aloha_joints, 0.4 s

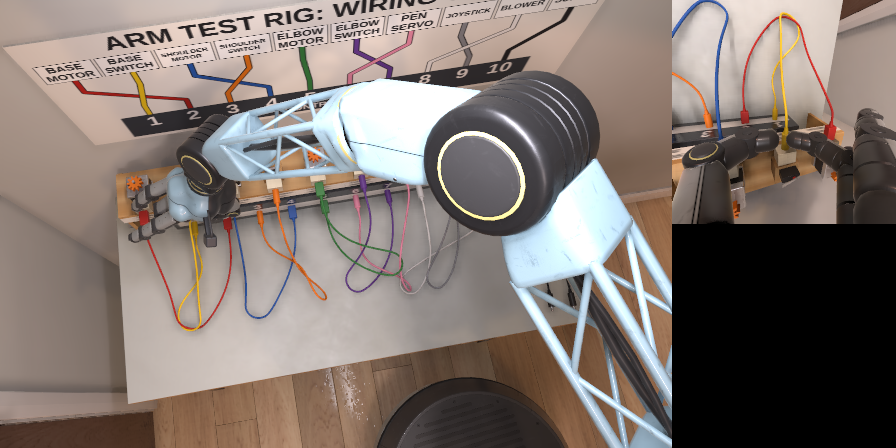R joints -14 66 29 78 -18 29 -44, 742 507 162, 3 34 -94, 10 93 34, 8, tips 0 -18 157, 30 103 173, 0 13 159, -30 97 175. Torso joints 765. Base. Camera 361 338 1157, 28 -8 -96, -27 -96 0
[-0.251, 1.155, 0.501, 1.363, -0.317, 0.509, -0.769, 0.05, 0.000, -0.018, 0.157, 0.030, 0.103, 0.173, 0.000, 0.013, 0.159, -0.030, 0.097, 0.175, 0.765, 0.000, 0.000, 0.000]

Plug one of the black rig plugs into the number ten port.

[-0.340, 1.018, 0.380, 1.512, -0.347, 0.573, -0.651, 0.20, 0.000, -0.028, 0.157, 0.030, 0.119, 0.162, 0.000, 0.026, 0.160, -0.030, 0.121, 0.160, 0.765, 0.000, 0.000, 0.000]
